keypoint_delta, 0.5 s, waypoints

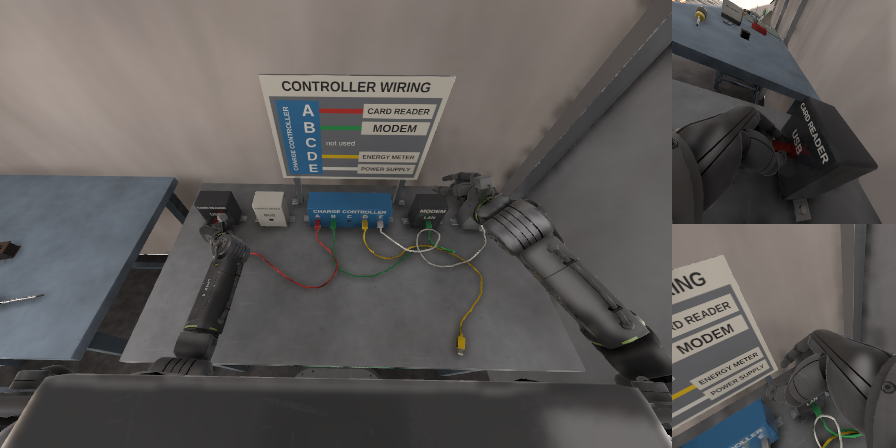R 245 398 394, -60 53 60, 70 0 71, 18, tips 13 18 105, 12 61 105, 5 36 62, -9 34 55, -18 32 50. L -368 613 450, -4 40 92, 98 -16 11, 0, tips 4 -39 100, 11 -60 108, 5 -38 52, -9 -36 47, -18 -35 43. Base. Camera 665, 0 82 58, 100 0 0

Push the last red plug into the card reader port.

R500501502504500503498501497t500500500i501500500m500500500r500500500l501500499 L506498513503500499503500500t513478487i511550473m500501501r501502500l501501501 B500500500
